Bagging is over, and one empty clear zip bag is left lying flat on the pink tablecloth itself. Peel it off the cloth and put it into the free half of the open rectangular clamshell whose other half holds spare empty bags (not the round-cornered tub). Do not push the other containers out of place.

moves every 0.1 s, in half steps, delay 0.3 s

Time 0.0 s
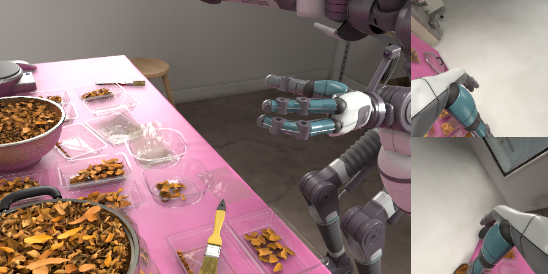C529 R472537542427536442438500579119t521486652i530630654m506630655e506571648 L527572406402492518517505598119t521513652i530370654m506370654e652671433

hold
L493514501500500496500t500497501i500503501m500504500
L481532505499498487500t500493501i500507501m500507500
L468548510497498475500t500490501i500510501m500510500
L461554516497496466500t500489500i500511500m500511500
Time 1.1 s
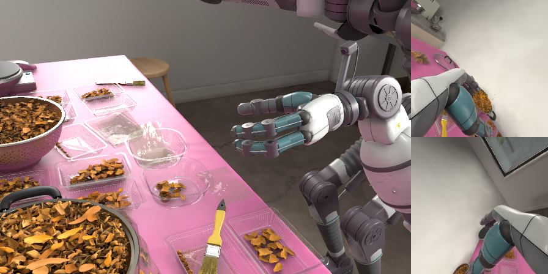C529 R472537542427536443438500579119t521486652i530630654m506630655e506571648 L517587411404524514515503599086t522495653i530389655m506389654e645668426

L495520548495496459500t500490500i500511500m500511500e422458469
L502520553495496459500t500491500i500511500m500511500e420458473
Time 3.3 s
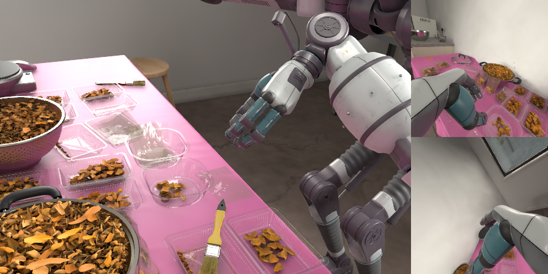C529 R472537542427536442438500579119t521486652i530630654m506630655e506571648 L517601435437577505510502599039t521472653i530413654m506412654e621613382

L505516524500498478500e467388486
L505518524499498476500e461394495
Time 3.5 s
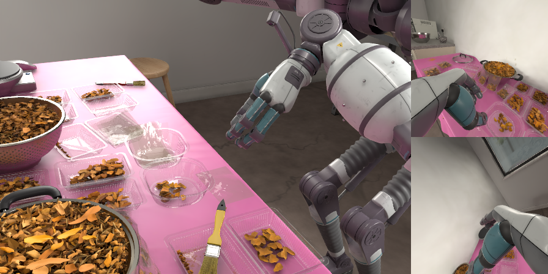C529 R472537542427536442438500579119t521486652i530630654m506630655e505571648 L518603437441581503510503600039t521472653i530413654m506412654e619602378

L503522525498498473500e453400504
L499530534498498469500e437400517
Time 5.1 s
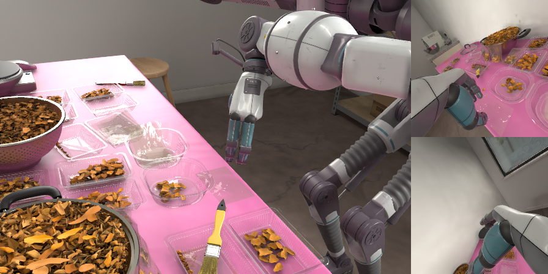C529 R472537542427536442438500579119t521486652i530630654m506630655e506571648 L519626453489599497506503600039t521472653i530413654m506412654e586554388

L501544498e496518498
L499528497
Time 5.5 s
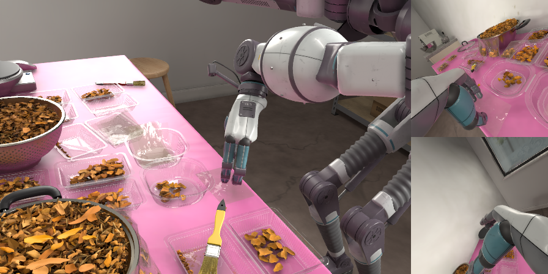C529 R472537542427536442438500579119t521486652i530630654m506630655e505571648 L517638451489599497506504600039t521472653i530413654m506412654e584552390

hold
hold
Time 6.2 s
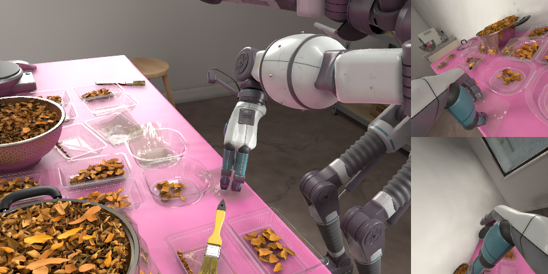C529 R472537542427536442438500579119t521486652i530630654m506630655e505571648 L517641451489599497506503600039t521472653i530413654m506412654e584554390

hold
Lt500498500i500503500m500503500
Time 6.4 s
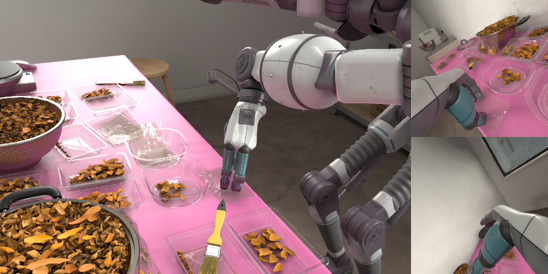C529 R472537543427536442438500579119t521486652i530630654m506630655e505571648 L517641451489599497506503600038t522471653i530413654m506412654e584554390

L500512500t500496500i500504500m500504500
Li500504500
Li500505500m500504500
Lt500496500i500504500m500504500
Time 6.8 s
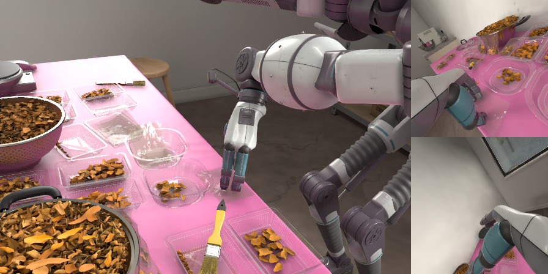C529 R472537543427536442438500579119t521486652i530630654m506630655e505571648 L517641451489599498506503600038t521471653i530413654m506413654e584554390

Lt500496500i500505500m500504501
Li500505500m500504501
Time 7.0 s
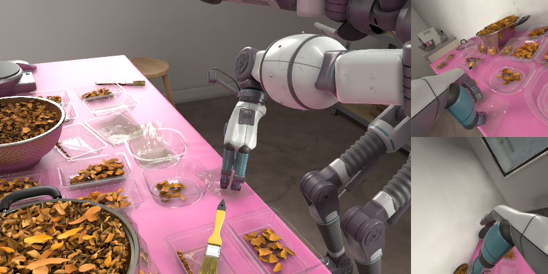C529 R472537543427536442438500579119t521486652i530630654m506630655e505571648 L517641451489599498506503600034t521470653i530416654m506416654e584554390

Lt500495500i500505500m500504501
Lt500495500i500505500m500504500
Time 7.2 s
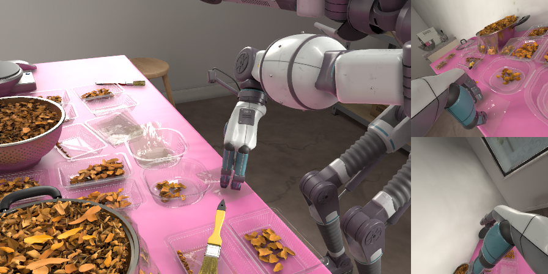C529 R472537543427536442438500579119t521486652i530630654m506630655e505571648 L517641451489599498506503600031t521470653i530419655m506418654e584554390

Lt500495500i500505500m500504500
Lt500495500i500505500m500504500
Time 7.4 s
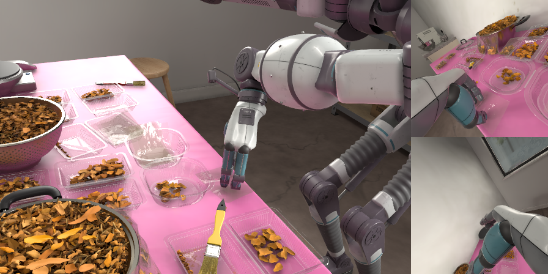C529 R472537543427536442438500579119t521486652i530630654m506630655e505571648 L517641451489599498506503600027t522468653i530422655m506420654e584554390

Lt500494500i500505500m500504501
Lt500494500i500505500m500504501
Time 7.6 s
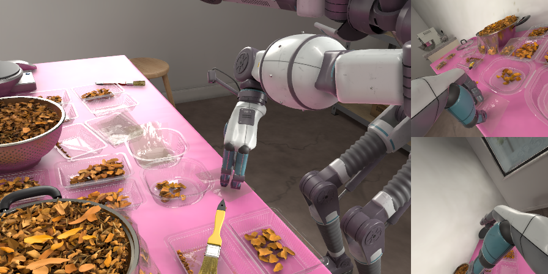C529 R472537543427536442438500579119t521486652i530630654m506630655e505571648 L517641451489599498506503600022t522466653i530425655m506423654e584554390

Lt500493500i500506500m500504501
Lt500493500i500506500m500504501
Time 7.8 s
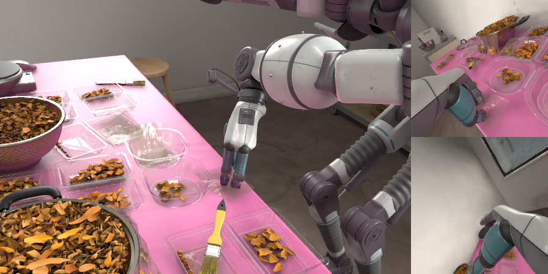C529 R472537543427536442438500579119t521486652i530630654m506630655e505571648 L517641451489599498506503600018t522465653i530428655m506425654e584554390

Lt500493499i500506499m500504500
Lt500493499i500506499m500504500
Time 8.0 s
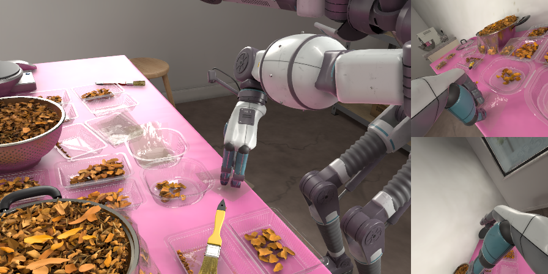C529 R472537543427536442438500579119t521486652i530630654m506630655e505571648 L517641451489599498506503600013t522462654i530431655m506428654e584554390

Lt499493499m500504500
Lt499499500m500503501
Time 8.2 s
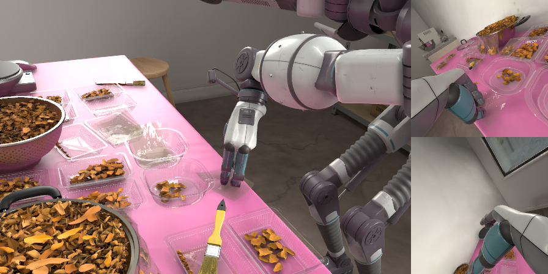C529 R472537543427536442438500579119t521486652i530630654m506630655e505571648 L517641451489599498506503600006t522459654i530434655m506431654e584554390

Lm500503501
Lt500497499m500499501
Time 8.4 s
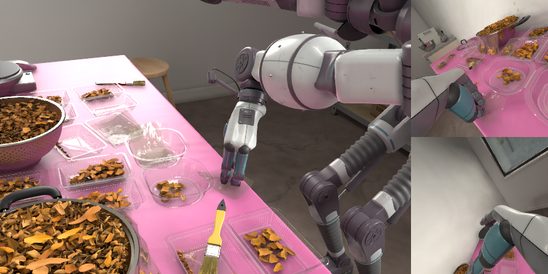C529 R472537543427536442438500579119t521486652i530630654m506630655e505571648 L517641451489599497506503600001t522456654i530436655m506434654e584554390

Lt501485496i499510496m500501499
Lt502474491i499518493m500504497
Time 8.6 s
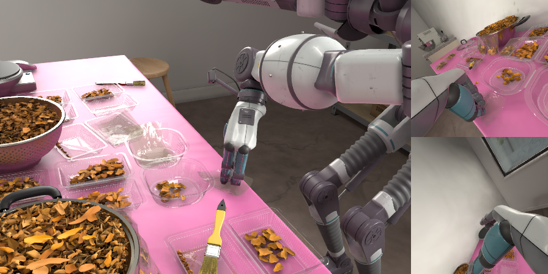C529 R472537543427536442438500579119t521486652i530630654m506630655e505571648 L517641451489599497506503600000t522455654i530437655m506437654e584554390

Lt504466486i498523490m500507496
hold
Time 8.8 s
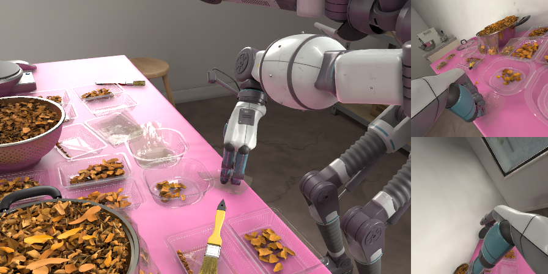C529 R472537542427536442438500579119t521486652i530630654m506630655e505571648 L517641451489599497506503600000t522456654i530438655m506438654e584554390

Lm501507496
Li497516492
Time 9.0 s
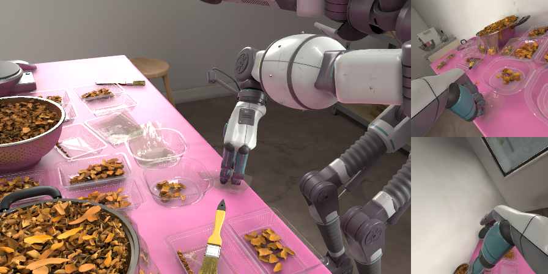C529 R472537543427536442438500579119t521486652i530630654m506630655e505571648 L517641451489599498506503600000t522453653i532438655m506438653e584554390

hold
hold
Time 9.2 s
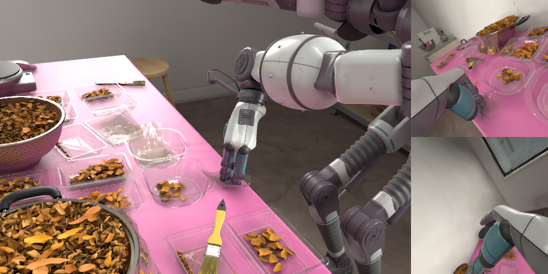C529 R472537543427536442438500579119t521486652i530630654m506630655e505571648 L517641451489599498506503600000t520450652i531444653m505438653e584554390

hold
hold
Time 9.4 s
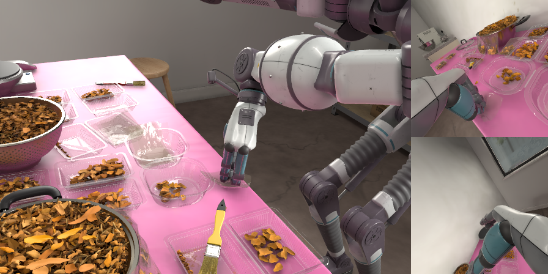C529 R472537543427536442438500579119t521486652i530630654m506630655e505571648 L517641451489599497506503600000t521450652i531442653m506438653e584554390

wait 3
L506490500
L513466505e508478497
L514434512501500507500t505471487e512464498
L509414519500500515500e514456497
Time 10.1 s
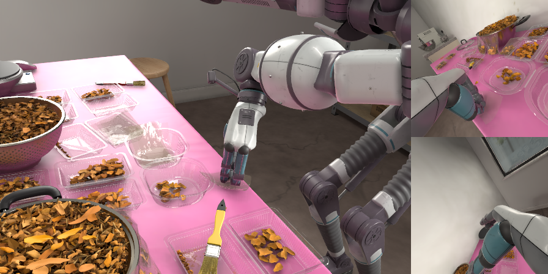C529 R472537543427536442438500579119t521486652i530630654m506630655e505571648 L517641451489599497506503600000t521450652i531441654m506438653e584554390

L492408525501498524500t504474489i498517492m500508497e508460501
L466406529502498531500t505471487i498519491m500509496e499458508
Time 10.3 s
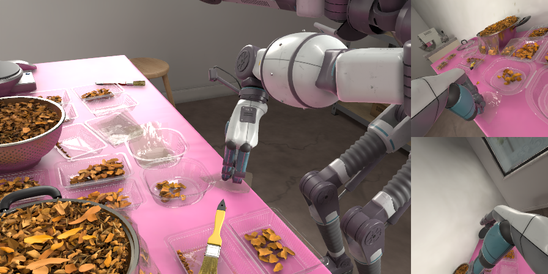C529 R472537542427536442438500579119t521486652i530630654m506630655e506571648 L518639451489599498506503600000t520450652i530441654m507437653e584553389

L446428531503498534500e486478514
L430442533504498536500t505474489i498517492m501508496e476484520
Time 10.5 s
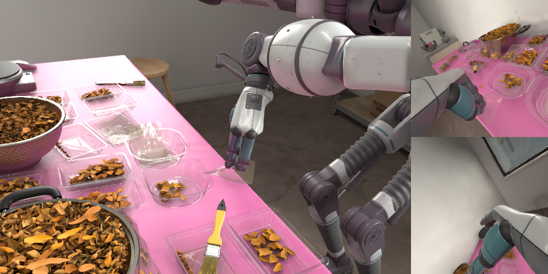C529 R472538542427536442438500579119t521486652i530630654m506630655e505571648 L520630453484599498506503600000t520450652i530441654m507437653e586549389

L422462532503498538500t505478492i499514494m501506497e466498525
L416470534503498538500t505475490i498516493m501507497e461502527
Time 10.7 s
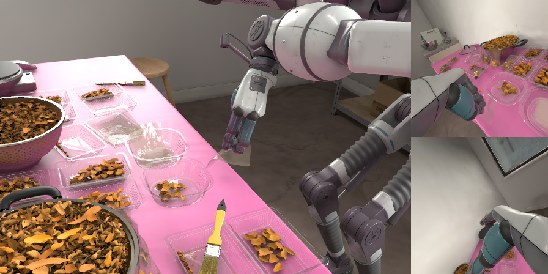C529 R472537542427536442438500579119t521486652i530630654m506630655e505571648 L516620456473596498505503600000t519450652i530441654m506437653e586544390

Re500502500 L412482535503498538500t505472488i497517492m501509496e457512530
L407492535503498538500t505471487i497518491
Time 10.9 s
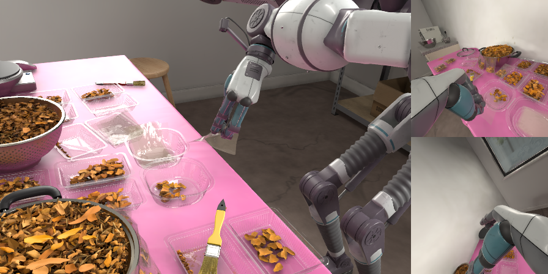C529 R472537542427536442438500579119t521486652i530630654m506630655e505571648 L509614460462592499504502600000t519450652i530442653m505437653e584542392

L403498535502500538500e449554533
Re501498503 L400504536502500536500e450580531
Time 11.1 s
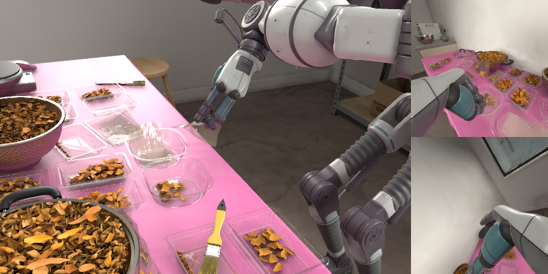C529 R472537542427536442438500579119t521486652i530630654m506630655e505571648 L499610463450586500503502600000t520450652i532442653m506437654e580542394

L398510536504498528500e450576536
L397510535502498520500e447554549
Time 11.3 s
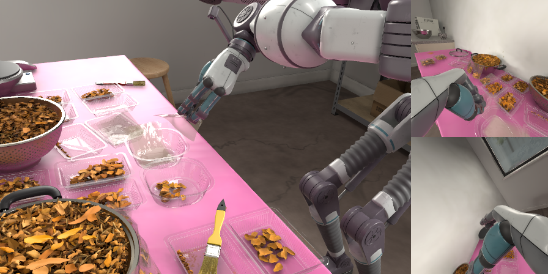C529 R472537542427536443438500579119t521486652i530630654m506630655e505571648 L490608467439579500502501600000t519450652i530442653m506437654e575544398

L398518536499500513500e447536554
L396522537e447548558
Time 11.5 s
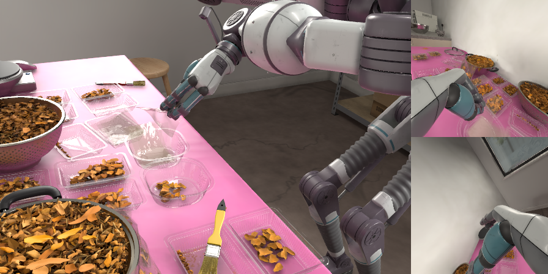C529 R472537542427536443438500579119t521486652i530630654m506630655e505571648 L479608470430572501502501600000t519450652i529441654m506437654e570552401

L397526533e452558558
L400532532e455572561
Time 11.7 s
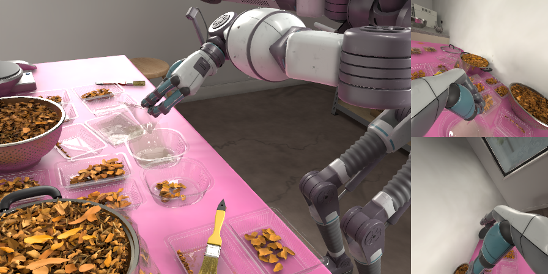C529 R472537542426536443438500579119t521486652i530630654m506630655e505570648 L468609474425567501500500600000t519450652i529441654m506436654e565557406

R500500500 L403534529e464592561
L410538528e468588560
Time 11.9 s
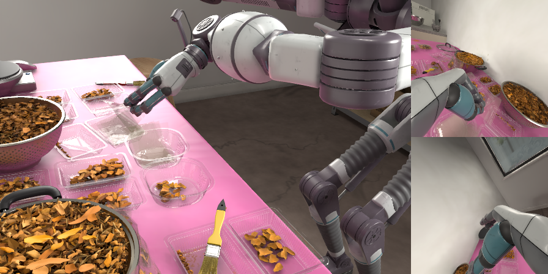C529 R472537543426536443438500579119t521486652i530630654m506630655e505571648 L457611478424565500501500600000t519450652i529441654m506436654e559561412

L429536520e477564549
L449528513e485544537
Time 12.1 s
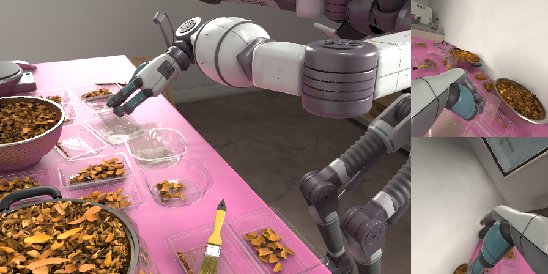C529 R472537542426536443438500579119t521486652i530630654m506630655e505571648 L447614481424565500501500600000t519450652i529441654m506436654e554568418

L474516506e494528519
L493508501
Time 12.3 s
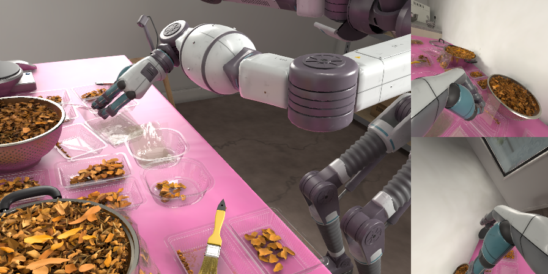C529 R472537543426536443438500579119t521486652i530630654m506630655e506570648 L438617484424565501501500600000t519450652i529441654m506436654e551577425

L500502500t506474489i499517492
Lt505480492i499513494m500507497
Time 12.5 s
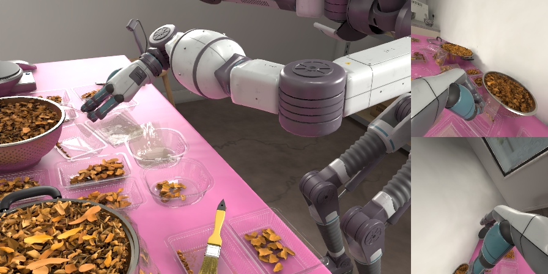C529 R472537542427536443438500579119t521486652i530630654m506630655e505570648 L432620485424565501501500600000t519450652i529441654m506436654e549582429

Lt504487496i500508497m500504498
L500502500
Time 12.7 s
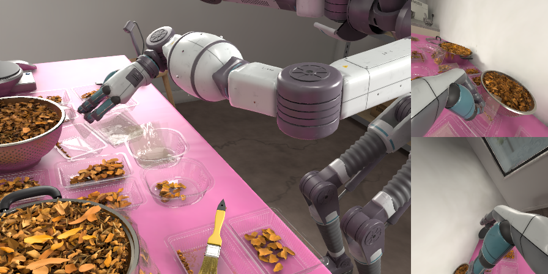C529 R472537542427536442438500579119t521486652i530630654m506630655e506570648 L431621485424565500501500600000t519450652i529441654m506436654e549583430

Lt505487496
L500502500
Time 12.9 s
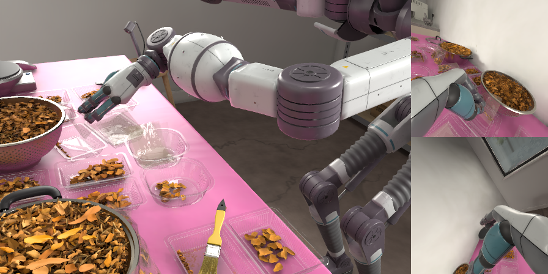C529 R472537543427536442438500579119t521486652i530630654m506630655e506570648 L431621485424564501501500600000t519450652i529441654m506436654e549583430

hold
hold
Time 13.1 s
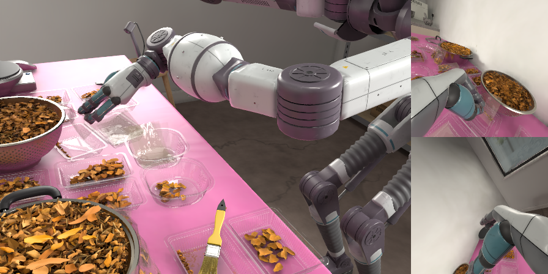C529 R472537542427536442438500579119t521486652i530630654m506630655e506570648 L431621485424564501501500600000t518450653i530441654m505436654e549583430

hold
L506524507
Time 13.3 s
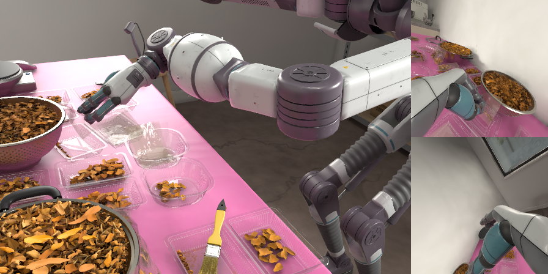C529 R472537542427536442438500579119t521486652i530630654m506630655e506570648 L431621485424564501501500600000t519450653i531441654m505436654e549583430

L511548509e508556506
L500564500t504486495i498509496e511568509
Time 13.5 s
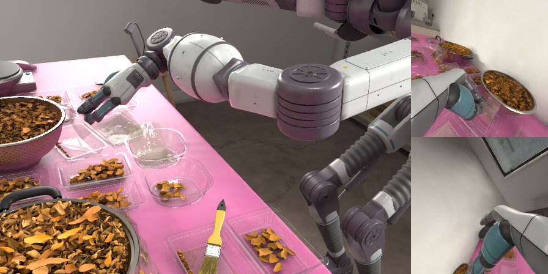C529 R472537542427536442438500579119t521486652i530630654m506630655e506571648 L431621485424564501501500600000t519450653i531441654m505436654e549584430

L481562483e511562509
L474546480t504487496i499508497e509548510
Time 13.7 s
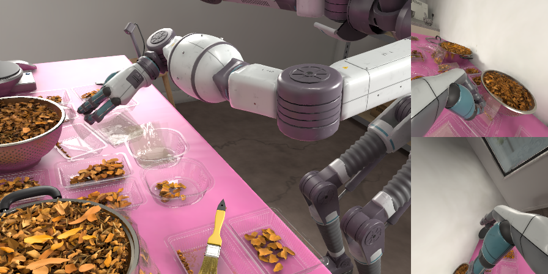C529 R472537542427536442438500579119t521486652i530630654m506630655e506570648 L431623486423564501501500600000t519450653i531441654m505436654e549584430

L483532484t505484494i499510495m501506497e508540508
L490512492t505481493i499513495m501507497
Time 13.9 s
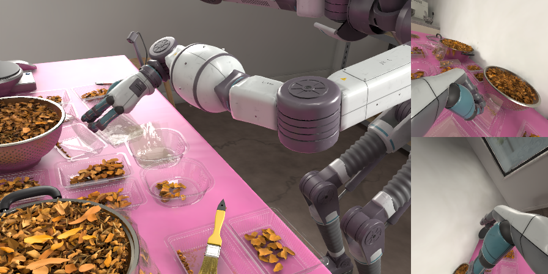C529 R472537543427536442438500579119t521486652i530630654m506630655e506571648 L432629486424565501501500600000t519450653i531441654m505436654e550592431

Lt504487496i499508497m501505498
hold
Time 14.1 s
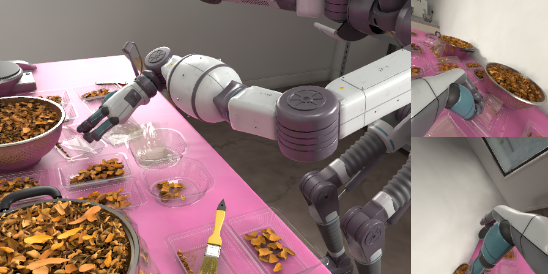C529 R472537542427536442438500579119t521486652i530630654m506630655e506571648 L429635484424565501501500600000t519450652i530441654m505436654e551597432

hold
hold
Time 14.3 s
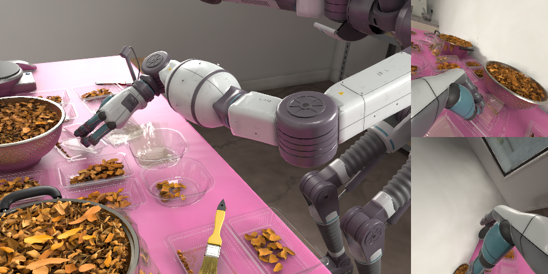C529 R472537542427536442438500579119t521486652i530630654m506630655e506571648 L428636483424565501501500600000t519450652i530441654m506436654e551600433

hold
hold
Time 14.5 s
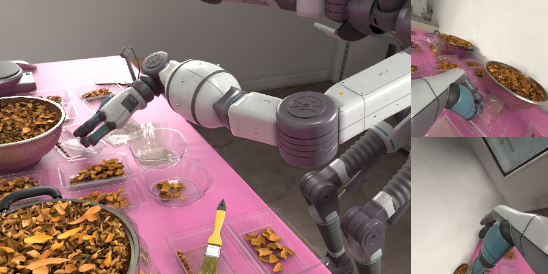C529 R472537542427536442438500579119t521486652i530630654m506630655e505571648 L428636483424564501501500600000t519450653i531441654m506436655e551599433

L498498499
hold
L500498500
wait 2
